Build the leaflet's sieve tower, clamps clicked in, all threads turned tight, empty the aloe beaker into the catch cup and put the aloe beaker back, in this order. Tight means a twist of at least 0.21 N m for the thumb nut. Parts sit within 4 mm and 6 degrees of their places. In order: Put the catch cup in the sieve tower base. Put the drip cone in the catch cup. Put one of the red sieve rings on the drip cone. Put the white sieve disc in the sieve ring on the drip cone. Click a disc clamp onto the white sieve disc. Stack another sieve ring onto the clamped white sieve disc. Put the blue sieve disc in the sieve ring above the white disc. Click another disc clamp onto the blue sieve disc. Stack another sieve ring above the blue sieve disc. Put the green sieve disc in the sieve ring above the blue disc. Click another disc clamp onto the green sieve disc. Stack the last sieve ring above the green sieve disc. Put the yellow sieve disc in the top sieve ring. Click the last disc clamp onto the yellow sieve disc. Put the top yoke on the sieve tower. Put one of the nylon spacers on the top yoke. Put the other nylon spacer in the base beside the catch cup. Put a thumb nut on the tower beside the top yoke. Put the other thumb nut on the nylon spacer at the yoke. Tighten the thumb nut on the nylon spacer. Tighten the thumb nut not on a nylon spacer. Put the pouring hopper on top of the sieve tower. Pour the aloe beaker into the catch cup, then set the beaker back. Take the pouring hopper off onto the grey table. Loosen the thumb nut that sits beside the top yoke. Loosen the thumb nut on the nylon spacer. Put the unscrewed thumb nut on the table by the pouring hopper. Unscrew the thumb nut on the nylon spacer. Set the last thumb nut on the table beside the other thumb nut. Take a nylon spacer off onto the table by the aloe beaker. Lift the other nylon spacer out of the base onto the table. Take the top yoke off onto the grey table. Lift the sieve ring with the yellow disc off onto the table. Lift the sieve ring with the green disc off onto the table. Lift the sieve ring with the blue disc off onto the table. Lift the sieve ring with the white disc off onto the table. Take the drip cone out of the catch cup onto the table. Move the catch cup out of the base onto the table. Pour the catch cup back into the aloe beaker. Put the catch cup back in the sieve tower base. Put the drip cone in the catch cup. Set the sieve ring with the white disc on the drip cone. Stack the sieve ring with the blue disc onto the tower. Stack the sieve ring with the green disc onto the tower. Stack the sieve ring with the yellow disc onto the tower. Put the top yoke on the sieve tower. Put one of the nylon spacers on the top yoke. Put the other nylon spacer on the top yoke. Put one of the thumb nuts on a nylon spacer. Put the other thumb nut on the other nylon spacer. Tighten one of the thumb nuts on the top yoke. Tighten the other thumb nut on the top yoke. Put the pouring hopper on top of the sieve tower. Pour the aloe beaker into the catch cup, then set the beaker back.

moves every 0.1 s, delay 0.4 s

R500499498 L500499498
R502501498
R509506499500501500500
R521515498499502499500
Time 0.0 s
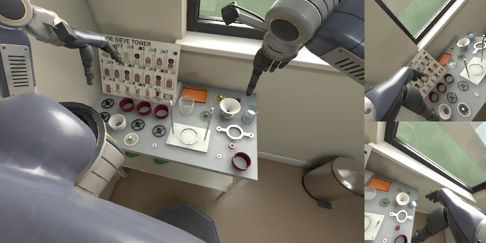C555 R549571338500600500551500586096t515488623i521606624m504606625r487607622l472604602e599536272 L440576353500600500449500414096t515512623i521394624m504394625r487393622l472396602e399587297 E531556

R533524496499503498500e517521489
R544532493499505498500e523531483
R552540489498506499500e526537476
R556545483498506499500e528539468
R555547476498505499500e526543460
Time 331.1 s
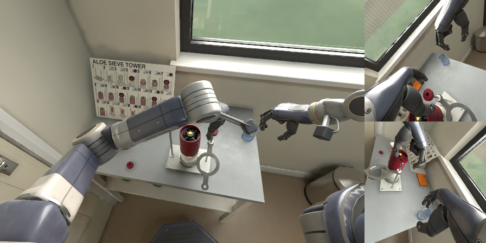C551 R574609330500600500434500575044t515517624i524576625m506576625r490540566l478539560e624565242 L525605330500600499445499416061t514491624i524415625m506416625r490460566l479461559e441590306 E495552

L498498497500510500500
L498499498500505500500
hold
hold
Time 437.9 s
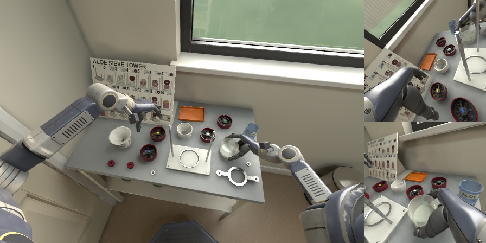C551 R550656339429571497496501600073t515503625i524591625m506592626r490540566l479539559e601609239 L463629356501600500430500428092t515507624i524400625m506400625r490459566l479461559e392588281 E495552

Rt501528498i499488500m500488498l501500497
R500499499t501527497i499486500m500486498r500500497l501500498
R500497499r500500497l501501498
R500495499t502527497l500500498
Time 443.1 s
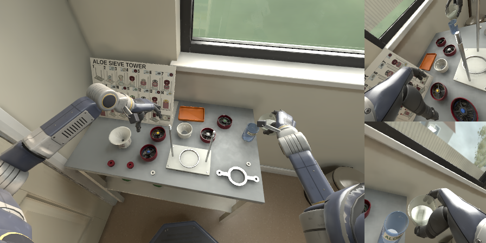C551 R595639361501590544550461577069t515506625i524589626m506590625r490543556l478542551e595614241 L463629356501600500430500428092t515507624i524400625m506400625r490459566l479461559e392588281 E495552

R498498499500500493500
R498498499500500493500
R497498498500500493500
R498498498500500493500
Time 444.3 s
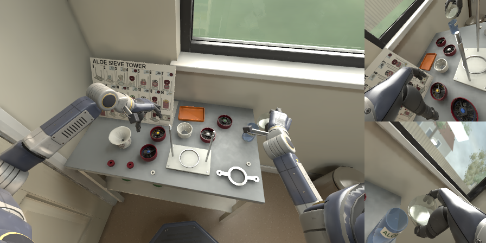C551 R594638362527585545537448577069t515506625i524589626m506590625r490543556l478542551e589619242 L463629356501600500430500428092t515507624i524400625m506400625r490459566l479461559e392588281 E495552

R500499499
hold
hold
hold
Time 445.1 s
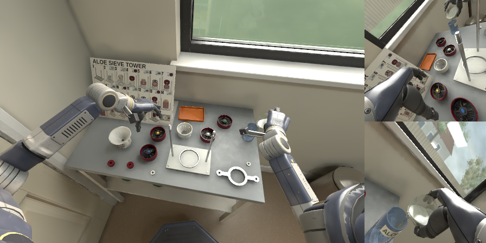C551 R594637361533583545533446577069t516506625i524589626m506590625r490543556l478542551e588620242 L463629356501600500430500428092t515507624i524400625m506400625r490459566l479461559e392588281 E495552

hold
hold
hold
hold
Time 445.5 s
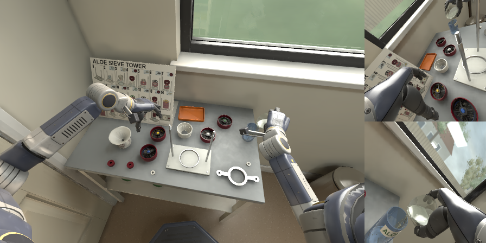C551 R594637361533583545533446577069t516506625i524589626m506590625r490543556l478542551e588620242 L463629356501600500430500428092t515507624i524400625m506400625r490459566l479461559e392588281 E495552

hold
hold
hold
hold
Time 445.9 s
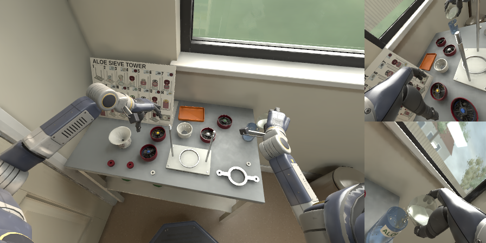C551 R594637361533583545533446577069t516506625i524589626m506590625r490543556l478542551e588620242 L463629356501600500430500428092t515507624i524400625m506400625r490459566l479461559e392588281 E495552

hold
hold
hold
hold
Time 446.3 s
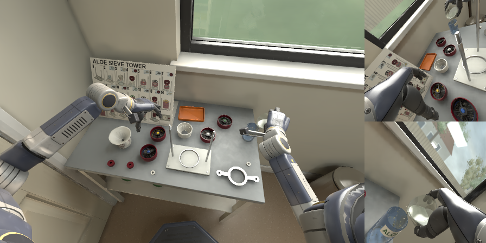C551 R594637361533583545533446577069t516506625i524589626m506590625r490543556l478542551e588620242 L463629356501600500430500428092t515507624i524400625m506400625r490459566l479461559e392588281 E495552

hold
hold
hold
hold
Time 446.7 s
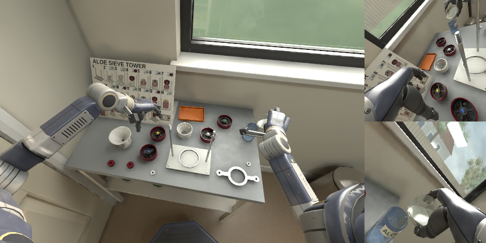C551 R594637361533583545533446577069t516506625i524589626m506590625r490543556l478542551e588620242 L463629356501600500430500428092t515507624i524400625m506400625r490459566l479461559e392588281 E495552

hold
hold
hold
hold
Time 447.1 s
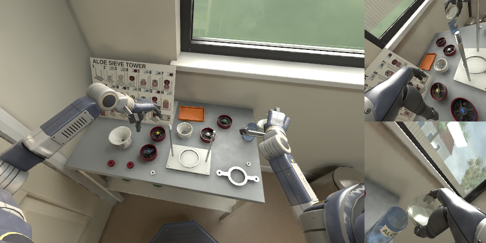C551 R594637361533583545533446577069t516506625i524589626m506590625r490543556l478542551e588620242 L463629356501600500430500428092t515507624i524400625m506400625r490459566l479461559e392588281 E495552

hold
hold
hold
hold
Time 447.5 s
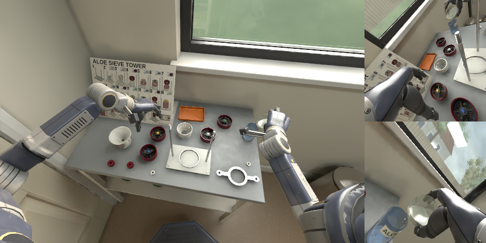C551 R594637361533583545533446577069t516506625i524589626m506590625r490543556l478542551e588620242 L463629356501600500430500428092t515507624i524400625m506400625r490459566l479461559e392588281 E495552

hold
hold
hold
hold
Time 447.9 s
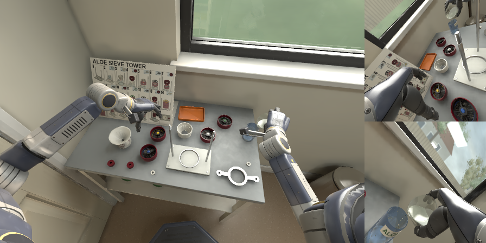C551 R594637361533583545533446577069t516506625i524589626m506590625r490543556l478542551e588620242 L463629356501600500430500428092t515507624i524400625m506400625r490459566l479461559e392588281 E495552

hold
hold
hold
Rt500527497i499487499m500486499
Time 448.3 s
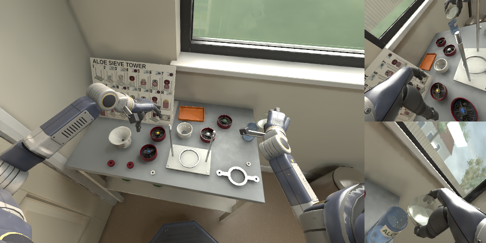C551 R594637361533583545533446577069t516506625i524589626m506590625r490543556l478542551e588620242 L463629356501600500430500428092t515507624i524400625m506400625r490459566l479461559e392588281 E495552

hold
hold
R495497499500500497500
R492496499500500494500
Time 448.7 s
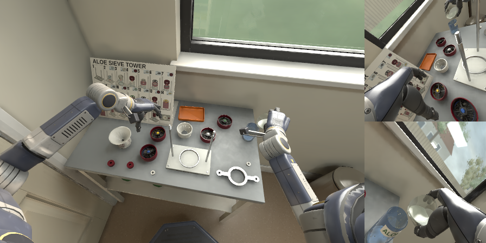C551 R594637361533583545533446577069t516506625i524589626m506590625r490543556l478542551e588620242 L463629356501600500430500428092t515507624i524400625m506400625r490459566l479461559e392588281 E495552

R493496499500500492500e498501503
R496497498500500492500e503498503
R497498499500500492500e506497504
R497499499500500492500e506497504
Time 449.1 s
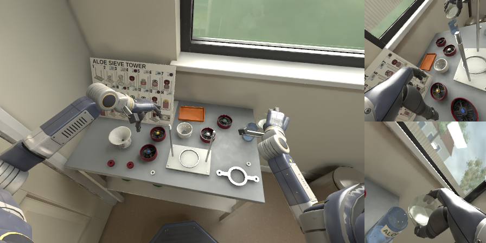C551 R592637362535582545532445577069t515506625i524589625m507590625r490543556l478542551e587620242 L463629356501600500430500428092t515507624i524400625m506400625r490459566l479461559e392588281 E495552

R497499499500500492500
R498498498500500492500
R496498499500500492500e503499504
R497498499501500492500e507497506
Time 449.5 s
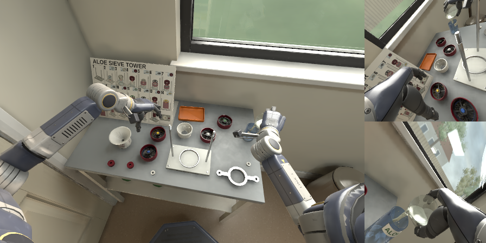C551 R591636361545578544525441577069t515506625i524589625m507590625r490543556l478542551e588620243 L463629356501600500430500428092t515507624i524400625m506400625r490459566l479461559e392588281 E495552

R497498499500500492500e508496507
R497499499500500492500e507496507
R497498499500500492500
R497498498500500492500
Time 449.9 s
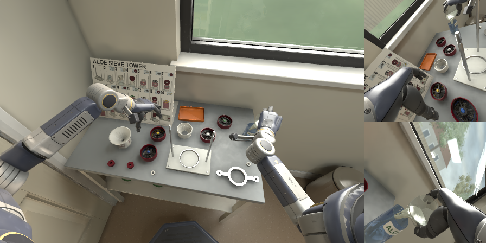C551 R590635361554571545517439577069t515506625i524589625m507590625r490543556l478542551e589619244 L463629356501600500430500428092t515507624i524400625m506400625r490459566l479461559e392588281 E495552

hold
hold
hold
hold
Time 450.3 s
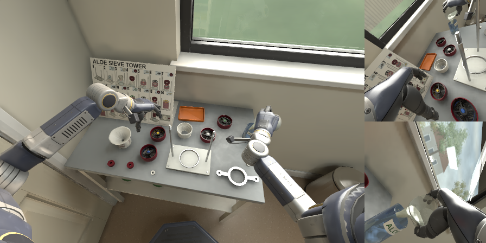C551 R589635361562564545510437577069t515506625i524589625m507590625r490543556l478542551e591618247 L463629356501600500430500428092t515507624i524400625m506400625r490459566l479461559e392588281 E495552

R499499499500500496500
R497498499500500492500
R494498499500500487500
R492498499500500483500t502527497i498488500
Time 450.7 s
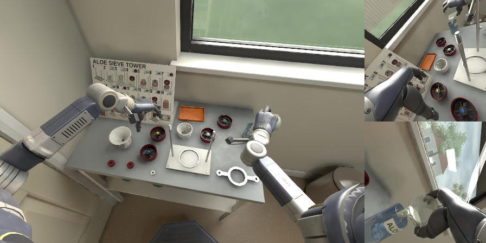C551 R589634361564563545508437577069t515506625i524589625m507590625r490543556l478542551e591618247 L463629356501600500430500428092t515507624i524400625m506400625r490459566l479461559e392588281 E495552

R492497499500500483500
R493497499500500485500
R494498499500500486500
R494498499500500486500
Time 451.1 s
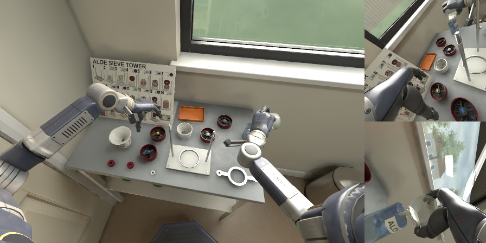C551 R588634361572553545499436577069t515506625i524589625m507590625r490543556l478542551e591618249 L463629356501600500430500428092t515507624i524400625m506400625r490459566l479461559e392588281 E495552

R493498499500499486500
R494499499500500487500
R495499499501500490500
R496499499500500493500
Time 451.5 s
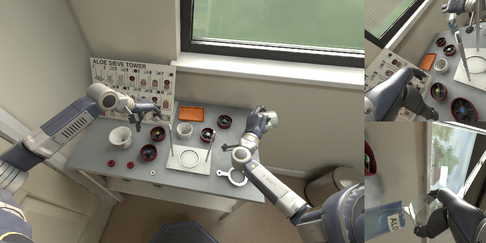C551 R585632361582535545484438577069t516506625i523589625m506590625r490543556l478542551e591618252 L463629356501600500430500428092t515507624i524400625m506400625r490459566l479461559e392588281 E495552

R498499498500500496500
Rt500527497i499487500
hold
hold
